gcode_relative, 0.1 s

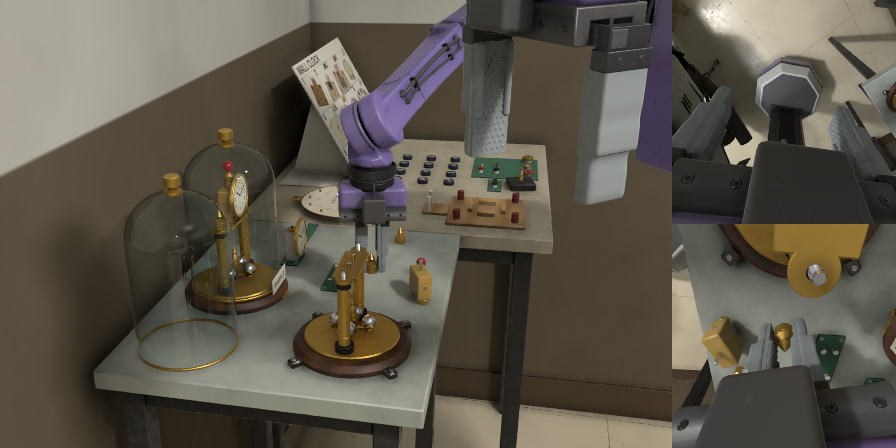R 343 -432 76, 1 0 -100, 91 -41 1, 17. L 531 125 414, 0 0 -100, 0 -100 0, 94. Base. Camera 836 473 551, -40 -84 -37, -90 44 -2

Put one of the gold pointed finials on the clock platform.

T1 G91 G1 X0.6 Y-0.5 Z6.7 A0.0 B-0.1 C3.9 S0.1
